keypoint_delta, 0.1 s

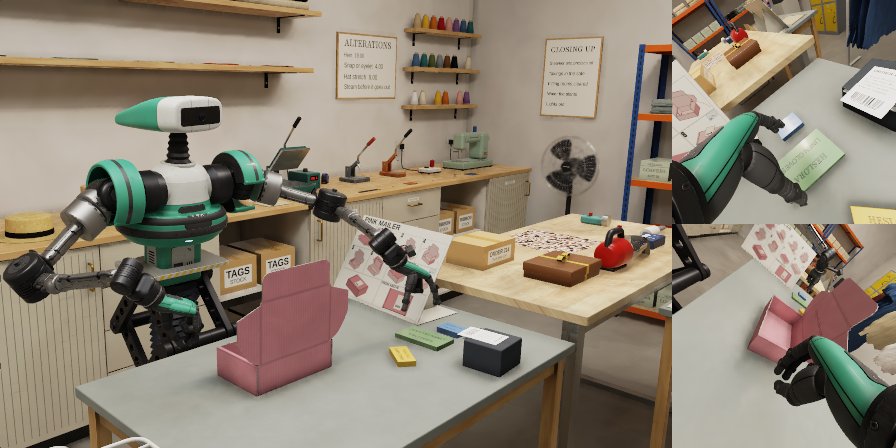R -343 585 1427, 11 99 7, 81 -13 58, 5, tips 14 36 124, 24 57 125, 6 56 125, -10 41 66, -21 39 59. L 254 617 1800, 11 98 -15, -85 1 -52, 96, tips 15 12 123, 24 -106 124, 7 -106 126, -10 -40 66, -22 -39 60. Base. Camera 726, 0 21 98, 100 -1 0

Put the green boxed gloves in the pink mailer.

R491498493505500504498501499t500500500i500499500m501500501r500500499l500500500 L504521498524499486495499524t500500500i500501501m500500500r500500500l500500500 B500500500
